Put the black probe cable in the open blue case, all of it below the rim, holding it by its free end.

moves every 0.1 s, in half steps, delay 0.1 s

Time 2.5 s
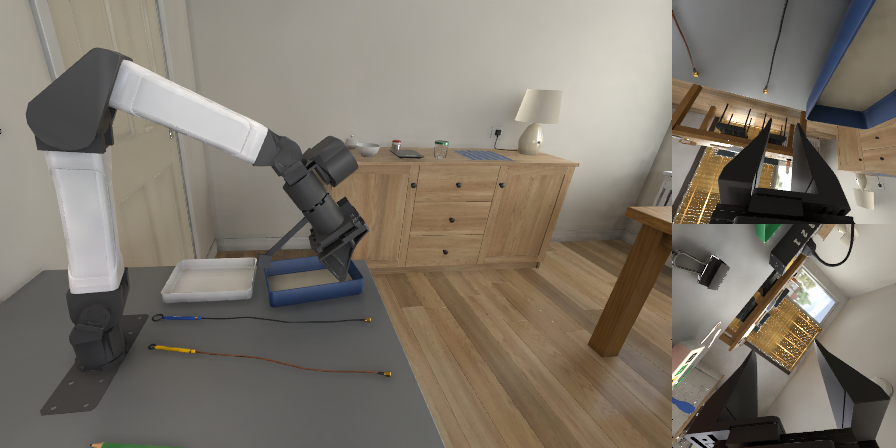C523 R489574194583513555461443573075 L508586378555583507482503598031

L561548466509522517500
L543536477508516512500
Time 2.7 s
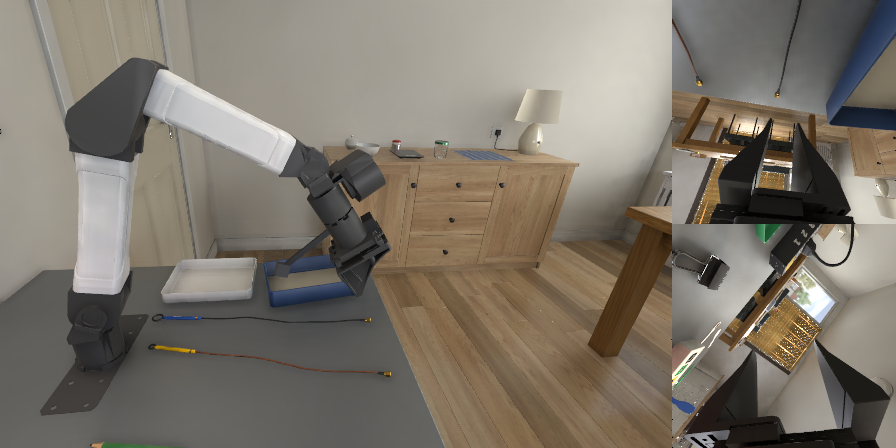C523 R489574194583513555461443573075 L514589375552585505489501599031

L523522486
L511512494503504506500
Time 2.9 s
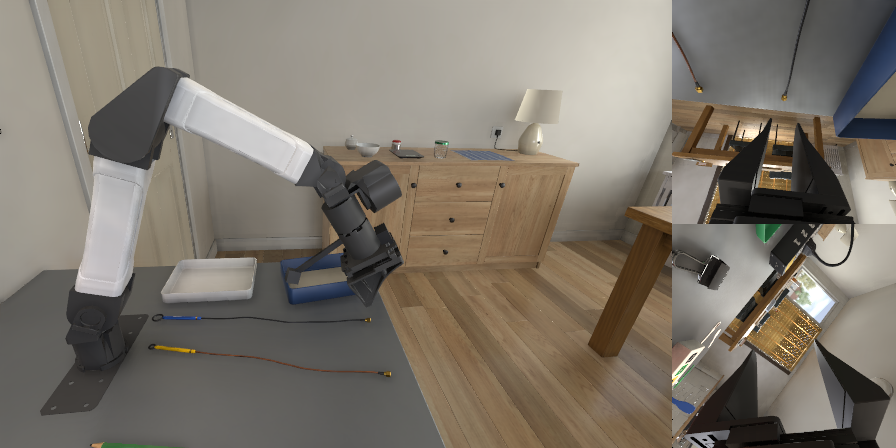C523 R489574194583513555461443573075 L519593372549587504495498600031

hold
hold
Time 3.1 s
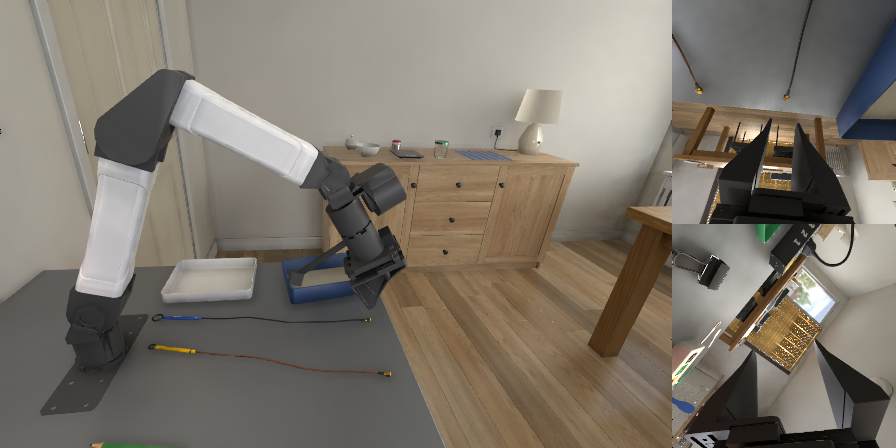C523 R489574194583513555461443573075 L520593372548588504496498600031

L493510499
L484514499501502501497
L476526497
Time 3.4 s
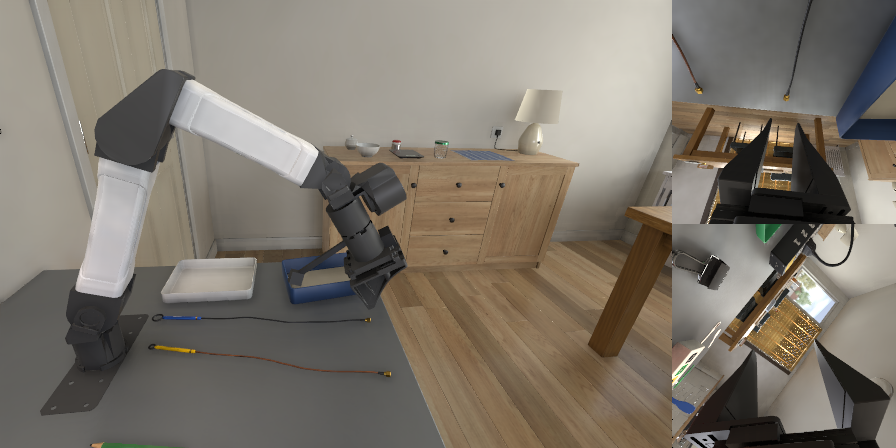C523 R489574194583513555461443573075 L519593372548588504496498600031

L473530494501502501497
L486526498
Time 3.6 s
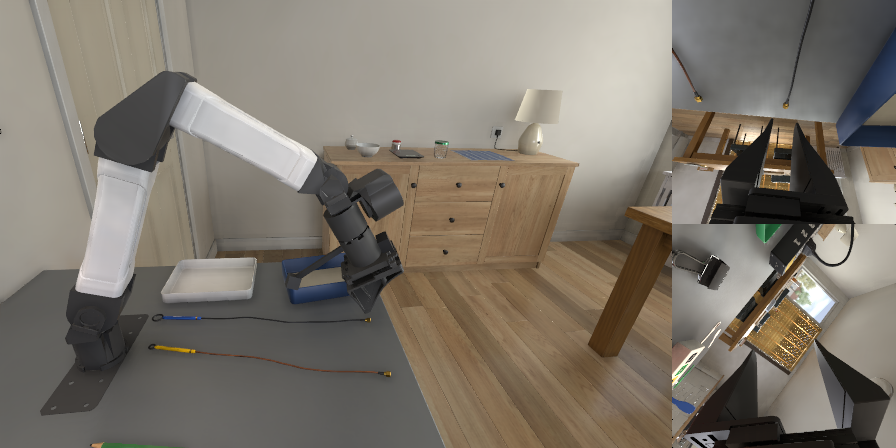C523 R489574194583513555461443573075 L517597372547588503496498600028

L501520499
L510518501
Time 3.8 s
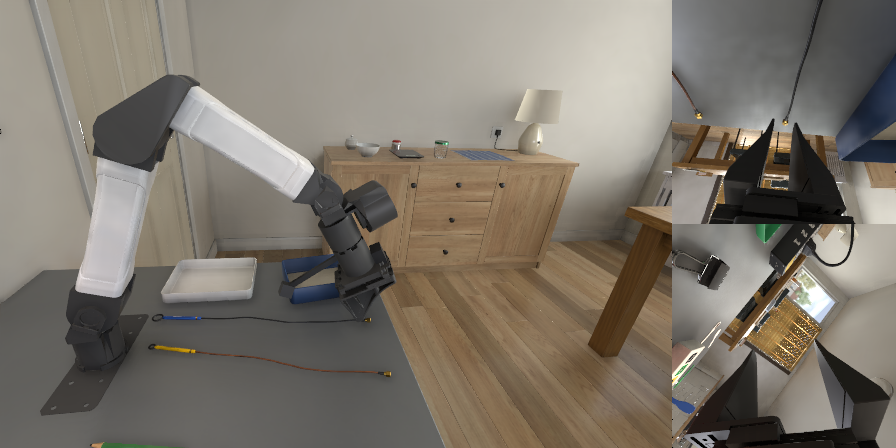C523 R489574194583513555461443573075 L515601371545589503496498600025

L506522503
L500526500
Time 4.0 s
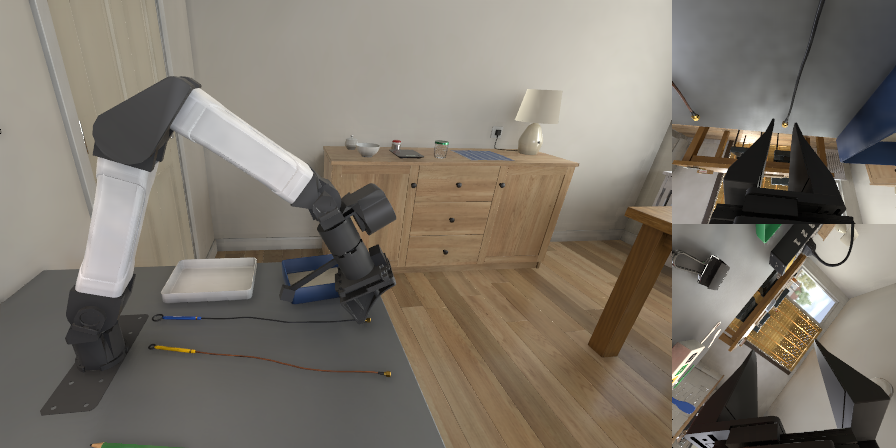C523 R489574194583513555461443573075 L516602371547588504496498600025

L496528499500500503497
L494524500500500503497
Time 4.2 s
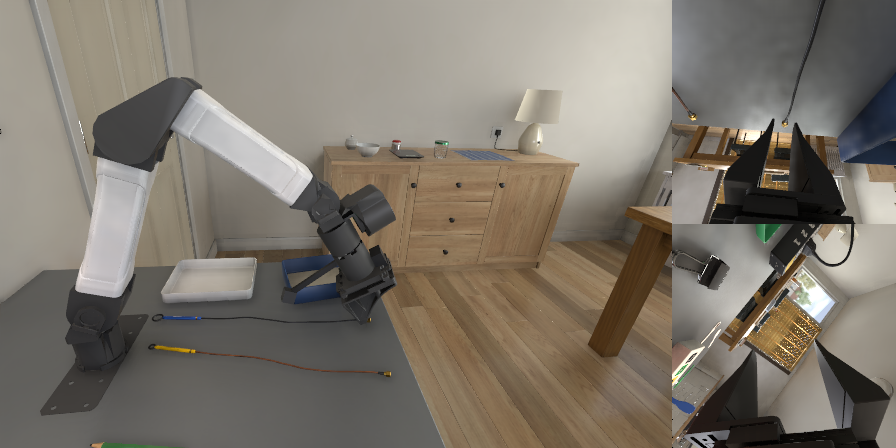C523 R489574194583513555461443573075 L517603371549587504496497600025

hold
hold
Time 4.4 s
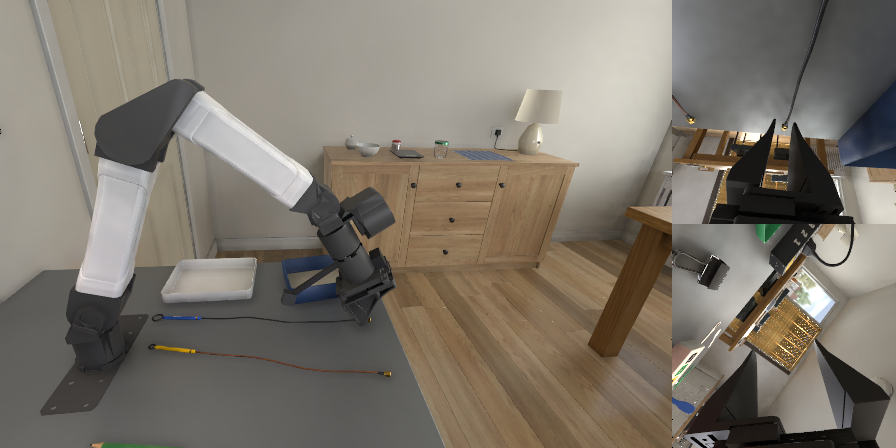C523 R489574194583513555461443573075 L516604372549587504496498600022

L496516499500500503495
hold
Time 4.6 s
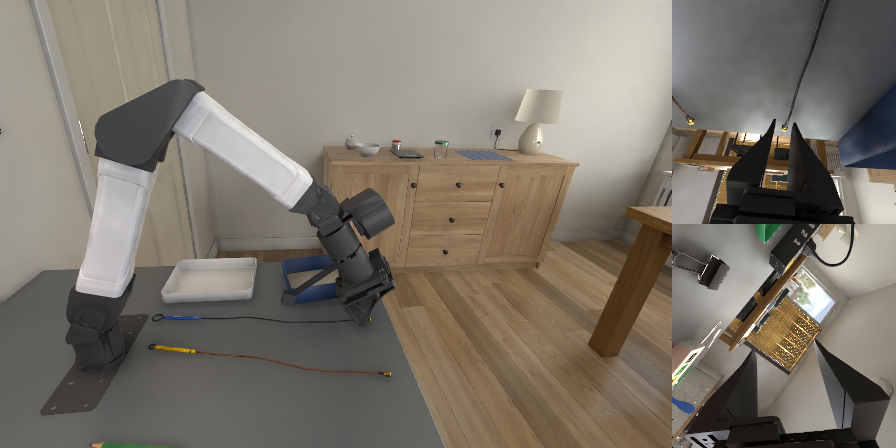C523 R489574194583513555461443573075 L516604371549587504496497600022

L497514500502500504495
hold
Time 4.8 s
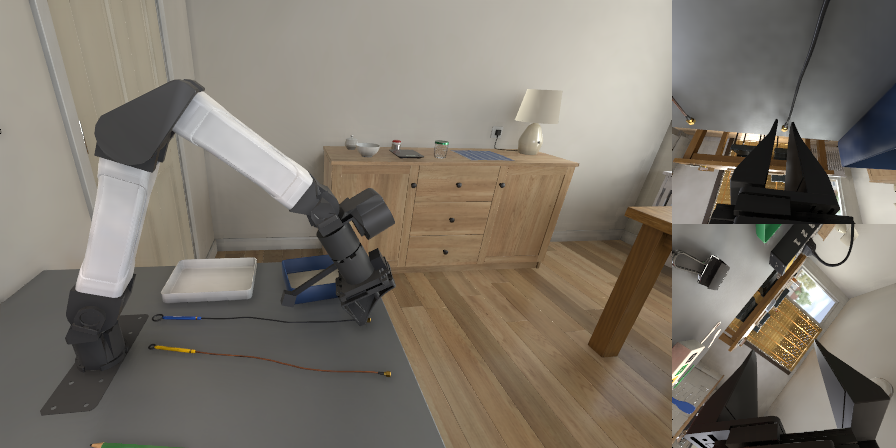C523 R489574194583513555461443573075 L516604371549587504496498600017

L497514500500500503497
hold
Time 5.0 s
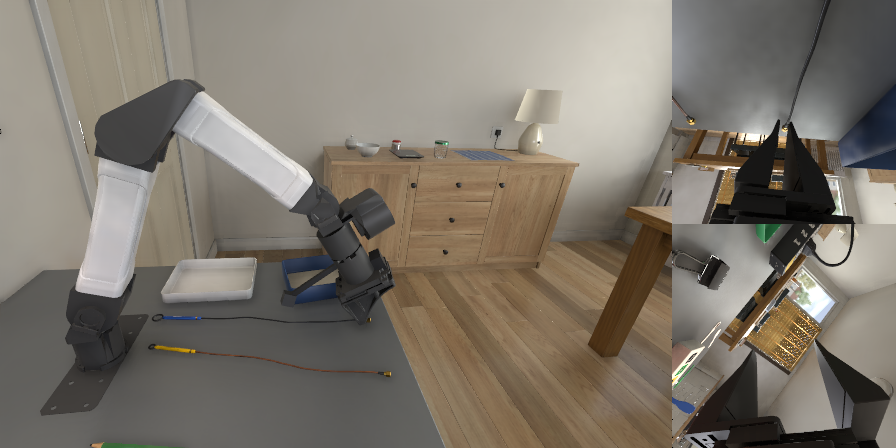C523 R489574194583513555461443573075 L516604371549587504496497600012

L497514500502500504497
hold
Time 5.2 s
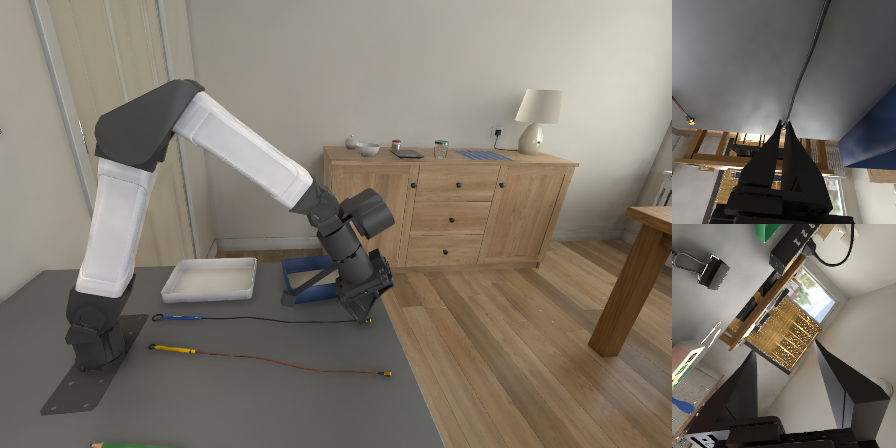C523 R489574194583513555461443573075 L516604371549587504496498600008

L497514500500500503497
hold
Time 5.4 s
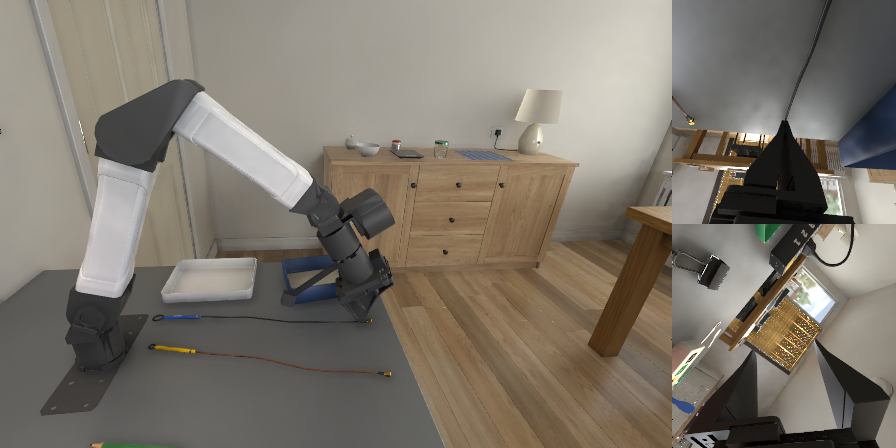C523 R489574194583513555461443573075 L516604371549587504496497600002

hold
L494508500
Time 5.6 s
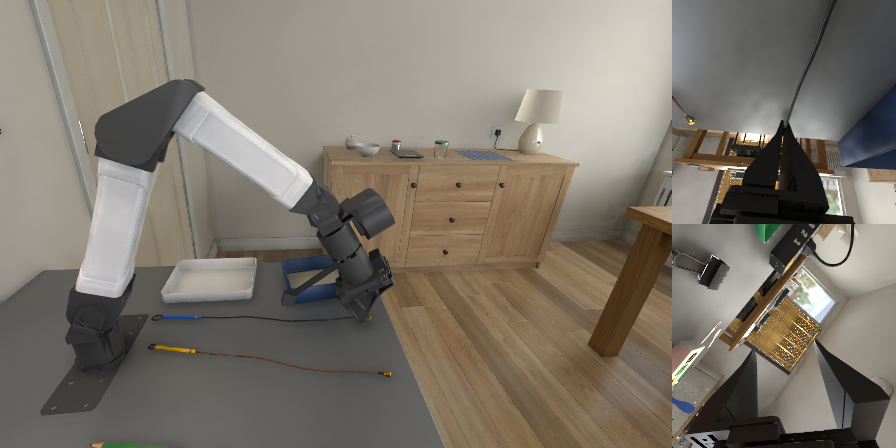C523 R489574194583513555461443573075 L516604371549587504496498600004

L493496502501500501500
L490474502500500497504
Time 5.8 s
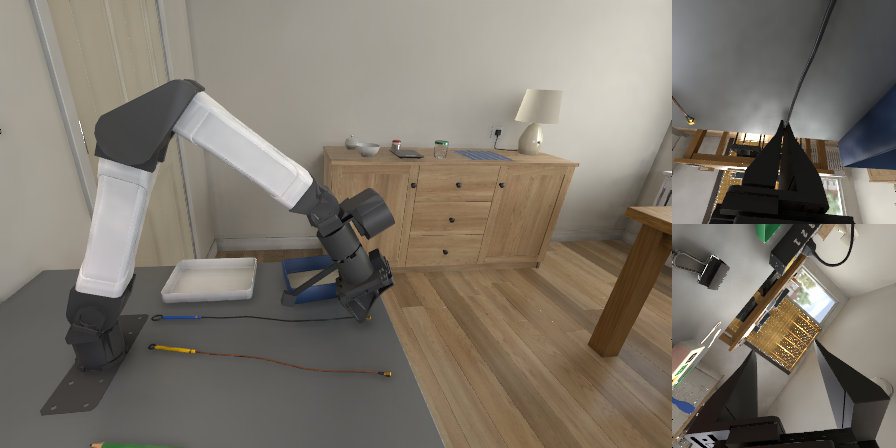C523 R489574194583513555461443573075 L516604372549587504496498600004

L486444504500498492500
L480410504501496484500
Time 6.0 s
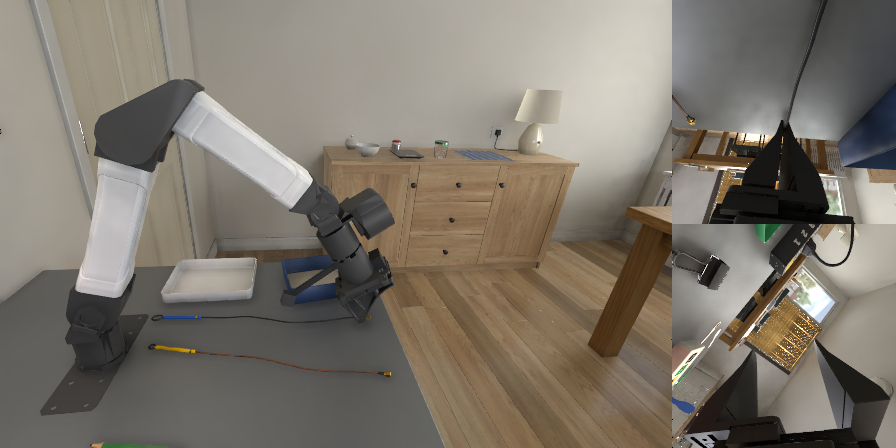C523 R489574194583513555461443573075 L516603372549587504496498600004

L478390504501492482500
L473380503499490480500
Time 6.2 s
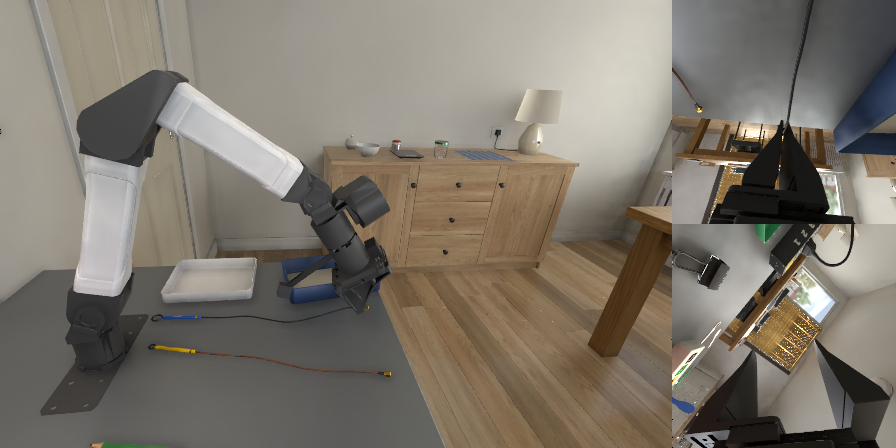C523 R489574194583513555461443573075 L515596372552585505495497600004

L469378501499490480500
L470374503500488473500
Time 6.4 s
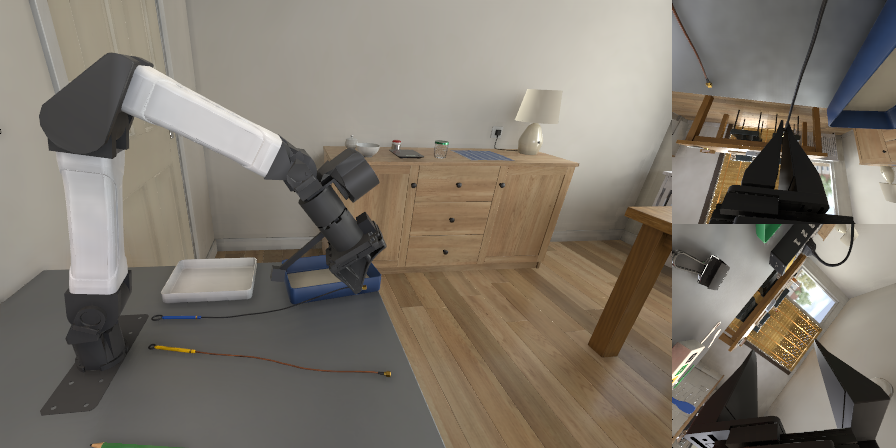C523 R489574194583513555461443573075 L513585372558581507492497600004

L472368501500488467500
L470364500501488463500
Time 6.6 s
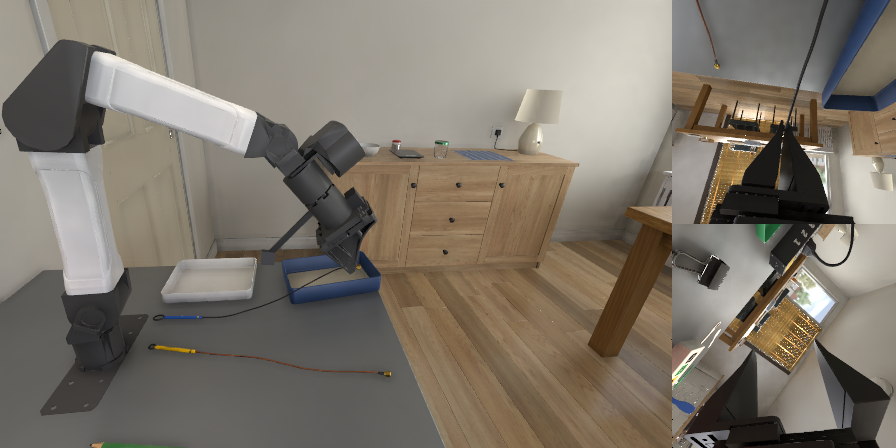C523 R489574194583513555461443573075 L510574373563577510488497599004

L467368497503488464500
L469370496504488466500
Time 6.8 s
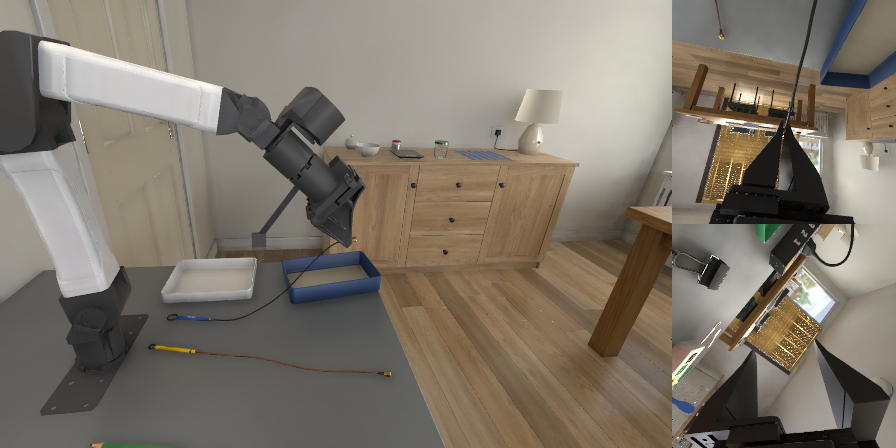C523 R489574194583513555461443573075 L507561373572568513484498599004

L467368497505488467500
L469364499507488466500
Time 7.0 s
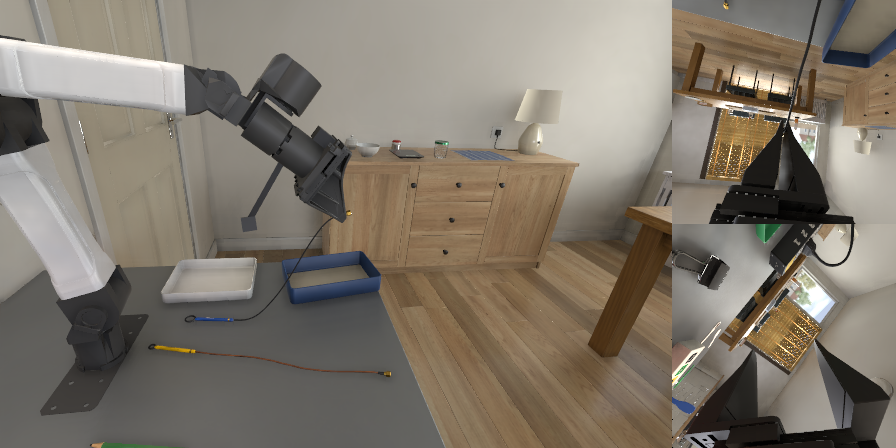C523 R489574194583513555461443573075 L505549372579559516480499598004

L470366497507488466500
L472372499505490467500
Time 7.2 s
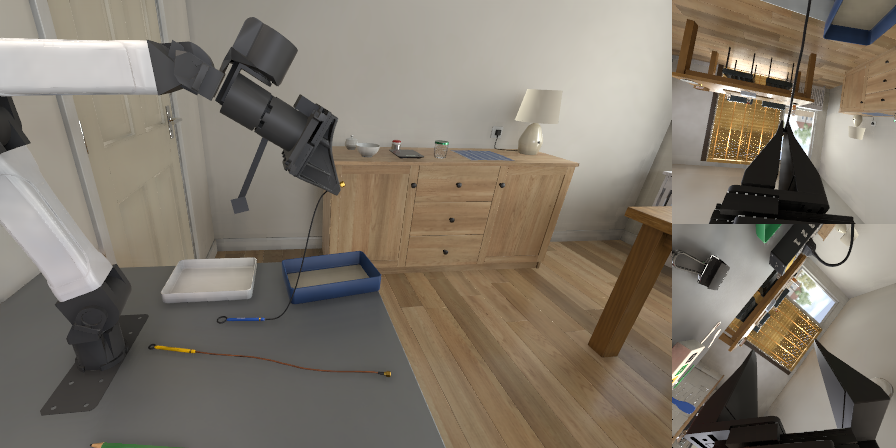C523 R489574194583513555461443573075 L502537372584550521477499597004

L472384501506494470500
L475402504507496474500
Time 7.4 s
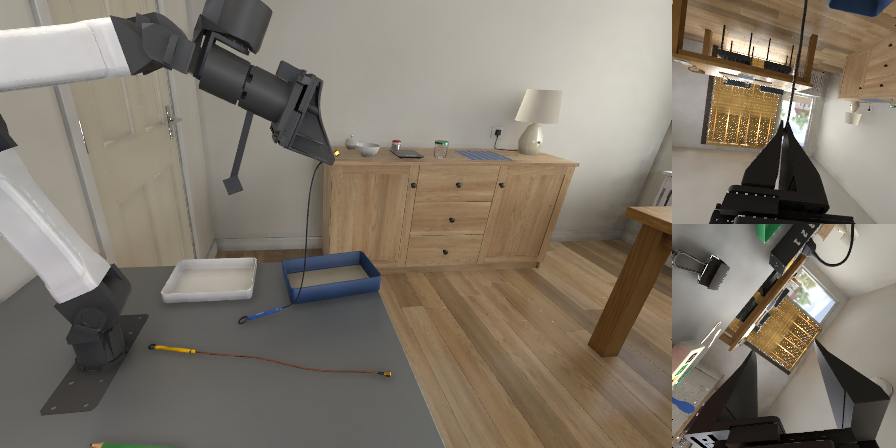C523 R489574194583513555461443573075 L500526372588540524474500596004

L478420504505496480500
L482434511503494484500
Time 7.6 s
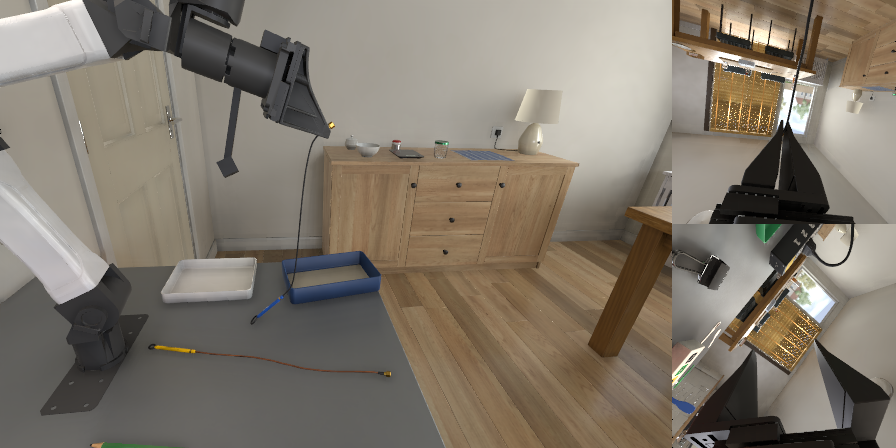C523 R489574194583513555461443573075 L499518372591534526473500596004

L491440519504492487500
L510442531504490490500
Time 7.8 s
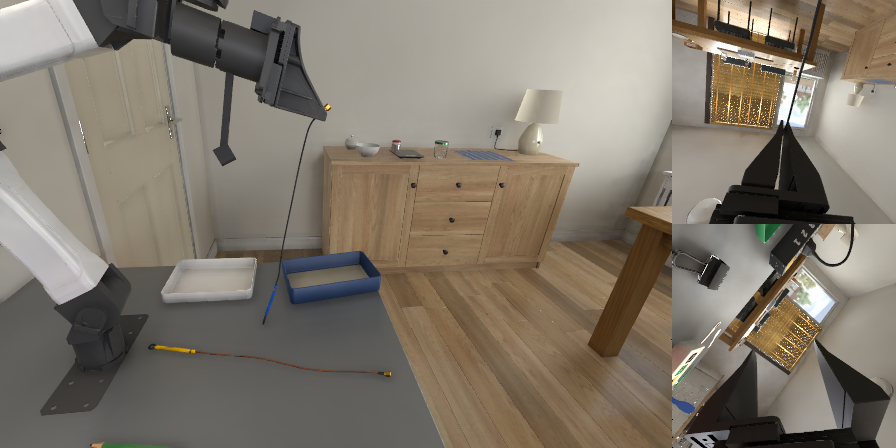C523 R489574194583513555461443573075 L497511372592528527472500596004

L535444542501490493500
L564450555500490497500
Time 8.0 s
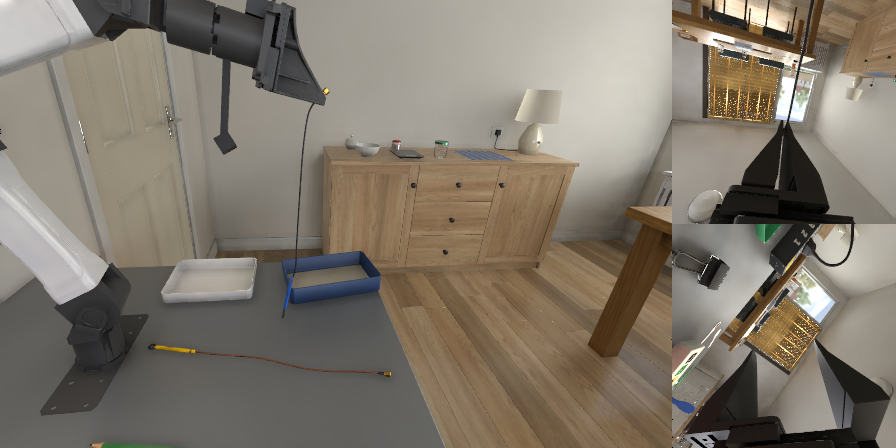C523 R489574194583513555461443573075 L497506375592524530469499595004

L581458565499490499500
L584464574500490500500
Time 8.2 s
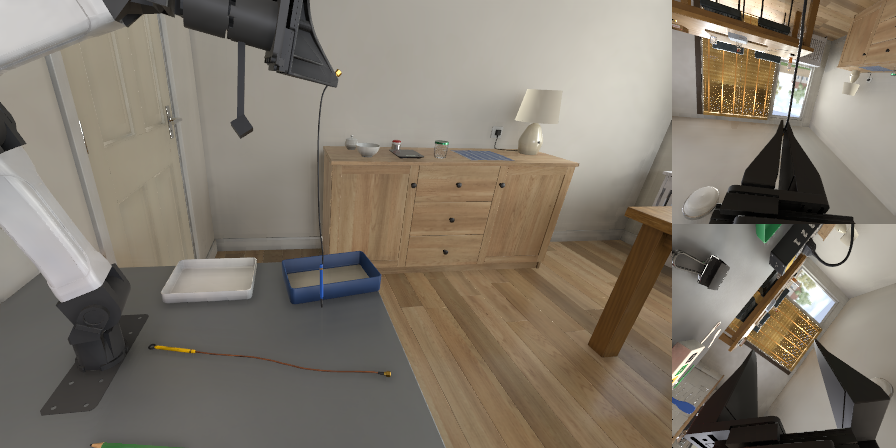C523 R489574194583513555461443573075 L503500380592522533467500594004

L572468581500488500500
L542476587500484500500
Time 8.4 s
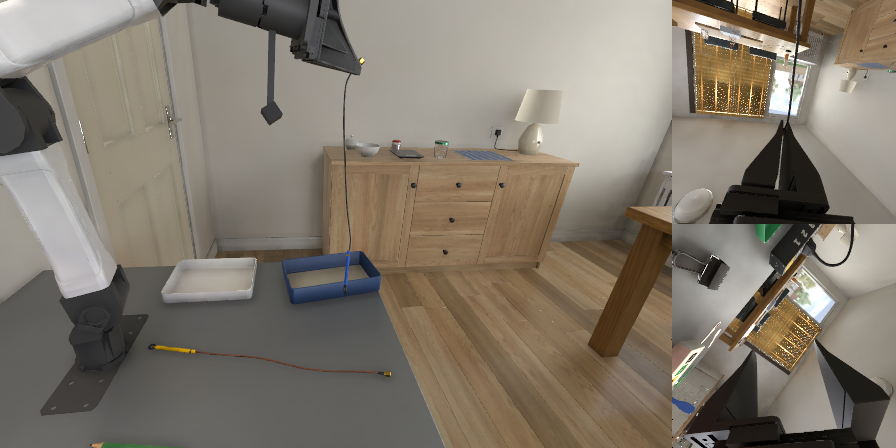C523 R489574194583513555461443573075 L510497385591521535464500593004

L513488590500482500500
L497496587499482501500
